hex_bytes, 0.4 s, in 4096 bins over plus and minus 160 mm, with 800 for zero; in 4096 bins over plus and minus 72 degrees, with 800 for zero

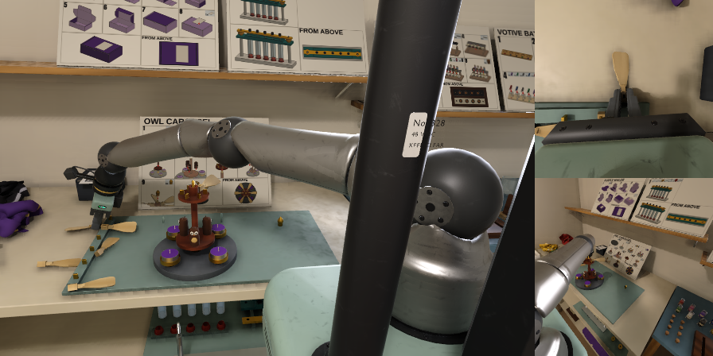R -454 476 825, -39 91 12, -27 -24 93, 11. Camera 1295, 1 36 93, 100 -4 0

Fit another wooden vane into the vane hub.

86D84B6E6800800800EE6
